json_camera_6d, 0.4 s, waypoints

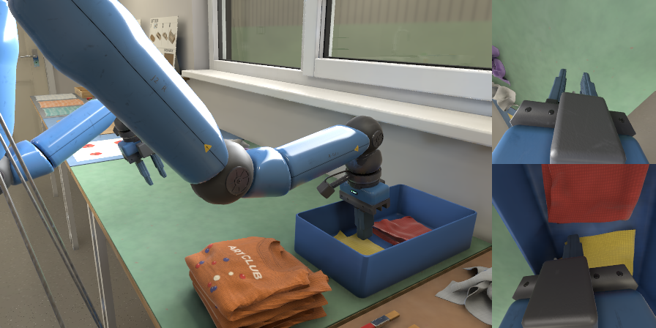R 256 146 844, 14 90 40, 49 29 -82, 0. L -243 32 1047, 29 83 47, -79 49 -37, 30. Base. Camera 1209, 0 -95 -32
{"right": {"position": [0.256, 0.146, 0.844], "rotation": [0.858, -0.316, 0.406, 0.494, 0.287, -0.821], "gripper": 0.000}, "left": {"position": [-0.243, 0.032, 1.047], "rotation": [0.540, 0.268, -0.798, -0.791, 0.486, -0.373], "gripper": 0.030}, "base": [0.000, 0.000, 0.000]}

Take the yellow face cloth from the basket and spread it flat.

{"right": {"position": [0.256, 0.150, 0.845], "rotation": [0.861, -0.310, 0.404, 0.494, 0.316, -0.810], "gripper": 0.000}, "left": {"position": [-0.243, 0.032, 1.047], "rotation": [0.540, 0.268, -0.798, -0.791, 0.486, -0.373], "gripper": 0.030}, "base": [0.000, 0.000, 0.000]}
